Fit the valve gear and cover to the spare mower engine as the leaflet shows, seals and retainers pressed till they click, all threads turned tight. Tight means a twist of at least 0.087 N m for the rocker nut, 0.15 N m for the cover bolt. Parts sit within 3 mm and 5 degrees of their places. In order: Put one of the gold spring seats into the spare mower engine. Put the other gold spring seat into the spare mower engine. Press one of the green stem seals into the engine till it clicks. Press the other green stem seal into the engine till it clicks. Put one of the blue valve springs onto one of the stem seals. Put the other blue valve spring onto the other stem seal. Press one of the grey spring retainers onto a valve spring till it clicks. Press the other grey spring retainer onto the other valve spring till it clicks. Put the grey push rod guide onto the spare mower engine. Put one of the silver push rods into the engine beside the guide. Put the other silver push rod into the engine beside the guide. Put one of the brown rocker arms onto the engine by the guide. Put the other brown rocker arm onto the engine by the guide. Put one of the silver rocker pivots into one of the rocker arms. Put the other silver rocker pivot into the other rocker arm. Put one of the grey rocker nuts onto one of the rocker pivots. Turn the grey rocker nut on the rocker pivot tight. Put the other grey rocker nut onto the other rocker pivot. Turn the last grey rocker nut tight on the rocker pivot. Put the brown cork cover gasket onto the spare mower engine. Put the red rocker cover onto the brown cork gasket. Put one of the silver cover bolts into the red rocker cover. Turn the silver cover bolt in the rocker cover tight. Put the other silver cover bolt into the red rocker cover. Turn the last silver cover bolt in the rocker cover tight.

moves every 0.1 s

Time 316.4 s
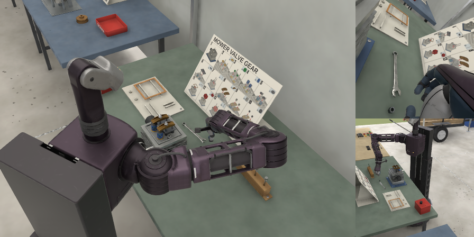C545 R533754482499600500494500600012t514522590i514556592m505537562r492534555l483533550e562682404

R509518501500506499500
R504510501
hold
R499500500
hold
hold
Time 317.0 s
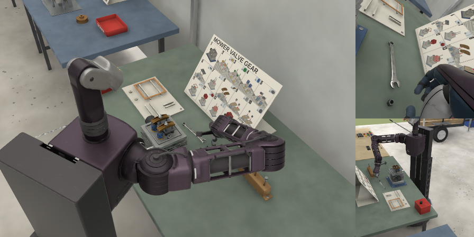C545 R535759482500600500499500600012t514522590i514556592m505537562r492534555l483533550e562685405

R498498500499493500500
R497496501499485500500
R497495502500477500500
R496495503500473500500
R497495504500471499500
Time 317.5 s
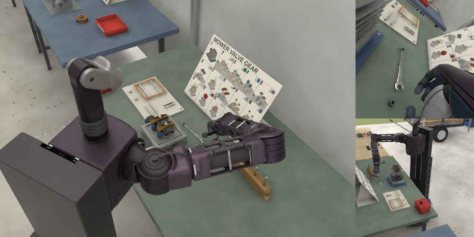C545 R535758483500600500477500597012t514522590i514556592m505537562r492534555l483533550e561678408

R496496505500471499500
R494497504500469500500
R494497503500467501500e500541497
R494498503500466501500e496535506
R495501504500466500500
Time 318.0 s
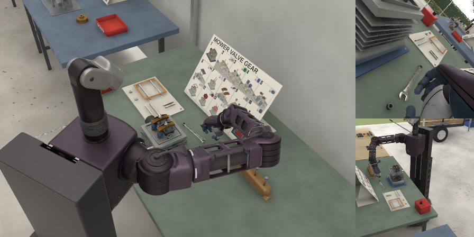C545 R533757485500600499428501569012t514522590i514556592m505537562r492534555l483533550e560688410

R494502504500467500500
R495504503500469500500
R497504502500473500500
R498505501500477500500
R498504500500485499500
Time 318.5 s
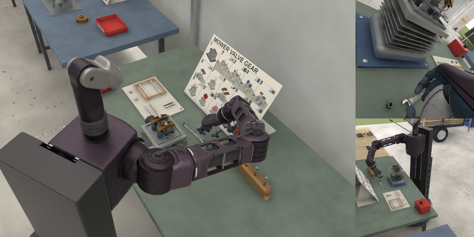C545 R531758486500600500404500527012t514522590i514556592m505537562r492534555l483533550e554695421

hold
hold
R499499499500500500500
hold
hold
R498508495500499500500
